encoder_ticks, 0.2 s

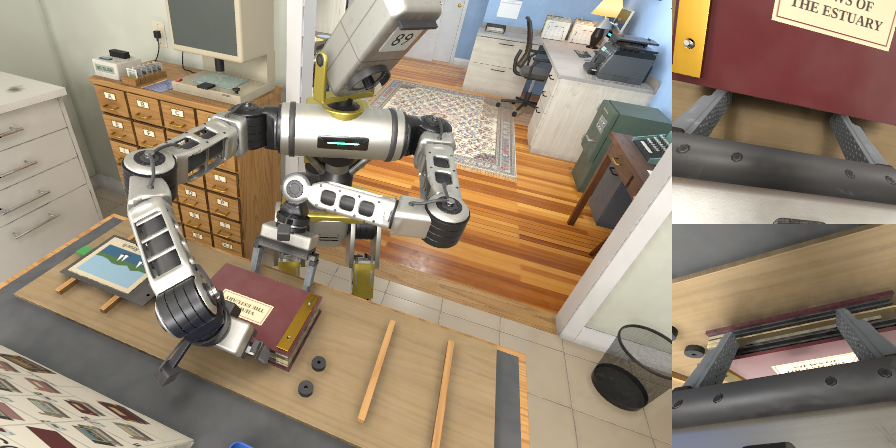R joints 92 31 -101 60 -64 97 -127, 496 -200 46, -39 17 -91, -41 -91 0, 110. L joints 81 -4 -90 106 -123 91 85, 342 -131 44, 39 -17 -91, -41 -91 0, 110. Torso joints 374. Base. Camera 912 -96 626, -80 10 -59, 6 99 9
3092,2397,901,2734,1322,3155,607,110,2972,2002,1021,3258,645,3084,3015,110,374,0,0,2048

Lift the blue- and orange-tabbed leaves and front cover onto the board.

3105,2397,899,2735,1337,3168,608,110,2985,2001,1036,3261,651,3093,3013,110,374,0,0,2048
